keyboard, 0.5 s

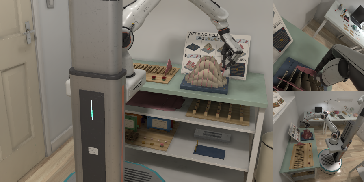R 537 482 1739, -23 97 8, 89 24 -40, 0, tips 21 57 176, 23 75 178, 9 64 89, -14 61 80, -31 59 73. Base. Camera 1372, 1 35 94, 100 -2 0

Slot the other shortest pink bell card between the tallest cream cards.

> a1 f17
